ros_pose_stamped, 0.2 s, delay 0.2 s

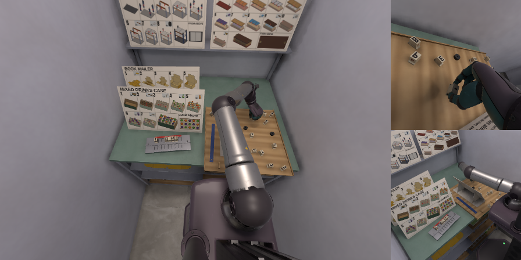R 625 -212 70, 0 0 -100, -62 -78 0, 9, tips 15 30 124, 15 63 125, 7 44 67, -10 40 59, -21 40 53. Base. Head 3 57. Camera 13 157 842, 54 3 -84, 5 -100 0
pose: {position: {x: 0.6248, y: -0.2115, z: 0.0699}, orientation: {x: -0.944, y: 0.329, z: 0.001, w: 0.000}}
gripper: {position: 0.0088}
thumb: {thumb_x: 0.0150, thumb_y: 0.0298, thumb_z: 0.1236}
index: {index_x: 0.0153, index_y: 0.0633, index_z: 0.1248}
middle: {middle_x: 0.0067, middle_y: 0.0440, middle_z: 0.0668}
ring: {ring_x: -0.0096, ring_y: 0.0402, ring_z: 0.0586}
little: {little_x: -0.0214, little_y: 0.0403, little_z: 0.0534}
base: {forward: 0.0000, left: 0.0000, turn_left: 0.000}
head: {pan: 0.048, tilt: 1.001}

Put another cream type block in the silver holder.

pose: {position: {x: 0.6239, y: -0.2112, z: 0.0767}, orientation: {x: -0.944, y: 0.330, z: 0.002, w: 0.000}}
gripper: {position: 0.0000}
thumb: {thumb_x: 0.0164, thumb_y: 0.0462, thumb_z: 0.1187}
index: {index_x: 0.0182, index_y: 0.0473, index_z: 0.1188}
middle: {middle_x: 0.0067, middle_y: 0.0440, middle_z: 0.0627}
ring: {ring_x: -0.0105, ring_y: 0.0417, ring_z: 0.0566}
little: {little_x: -0.0214, little_y: 0.0413, little_z: 0.0514}
base: {forward: -0.0001, left: 0.0002, turn_left: 0.000}
